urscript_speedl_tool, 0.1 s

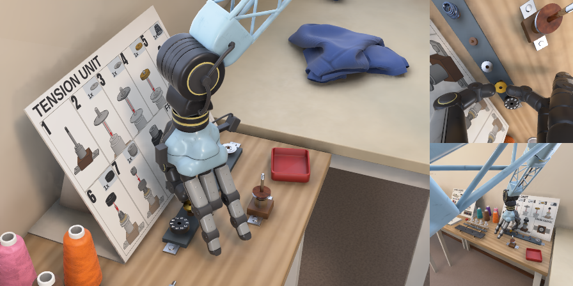R -30 746 862, 0 100 0, 60 1 -80, 18, tips 0 -23 158, 30 113 166, 0 19 160, -30 111 167. Camera 778, 1 58 82, 100 -2 0

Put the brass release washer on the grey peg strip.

speedl(in_tool([0.000, -0.001, 0.022, 0.00, 0.00, 0.00]), a=5)
rq_move(250)
set_thumb([0.000, 0.000, 0.000])
set_index([0.000, -0.021, 0.008])
set_middle([0.000, 0.000, 0.000])
set_ring([0.000, 0.000, 0.000])
